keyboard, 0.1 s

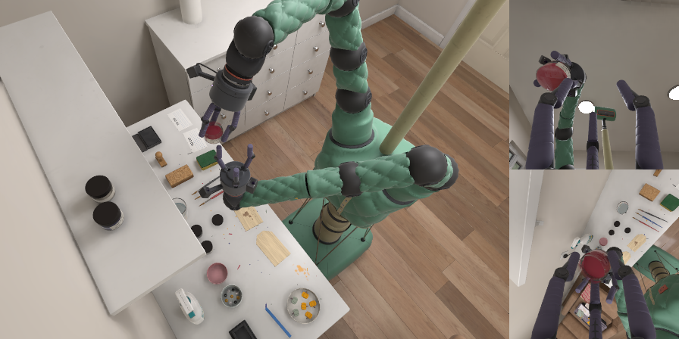R -74 637 470, -36 89 -26, -14 22 96, 50. L -21 677 425, 1 -100 0, 8 0 -100, 75. Camera 1312, 3 87 50, 100 -4 0

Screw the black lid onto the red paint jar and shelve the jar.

R> d1 x10 L> a7 f1 w10
